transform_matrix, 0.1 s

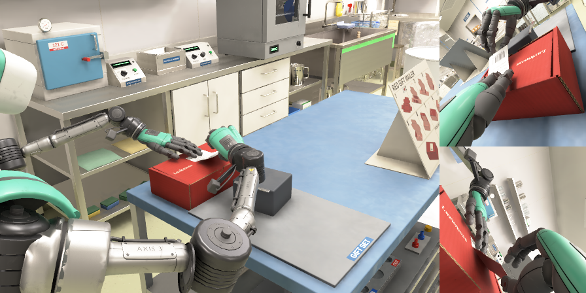R 687 23 973, 55 63 -55, -9 70 71, 19, tips 15 28 124, 24 62 125, 6 62 125, -10 41 64, -22 39 58. L 627 177 885, 17 -25 -95, -51 81 -30, 30, tips 56 -104 75, 26 -144 96, 6 -154 101, -17 -145 97, -40 -122 85. Base. Camera -38 -721 1424, 64 66 -39, 70 -71 -3
right matrix: -0.832 -0.090 0.547 0.687 0.339 0.698 0.631 0.023 -0.438 0.711 -0.550 0.973; gripper: 0.019; thumb: 0.015 0.028 0.124; index: 0.024 0.062 0.125; middle: 0.006 0.062 0.125; ring: -0.010 0.041 0.064; little: -0.022 0.039 0.058
left matrix: -0.846 -0.506 0.167 0.627 -0.533 0.808 -0.250 0.177 -0.008 -0.300 -0.954 0.885; gripper: 0.030; thumb: 0.056 -0.104 0.075; index: 0.026 -0.144 0.096; middle: 0.006 -0.154 0.101; ring: -0.017 -0.145 0.097; little: -0.040 -0.122 0.085
base: 0.000 0.000 0.000

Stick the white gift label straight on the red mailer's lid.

right matrix: -0.832 -0.089 0.547 0.688 0.339 0.699 0.630 0.021 -0.438 0.710 -0.552 0.972; gripper: 0.020; thumb: 0.011 0.028 0.124; ring: -0.010 0.041 0.065; little: -0.021 0.039 0.059
left matrix: -0.844 -0.515 0.148 0.626 -0.536 0.811 -0.232 0.179 0.000 -0.276 -0.961 0.879; gripper: 0.015; index: 0.027 -0.141 0.099; middle: 0.005 -0.146 0.108; ring: -0.018 -0.141 0.102; little: -0.040 -0.122 0.086
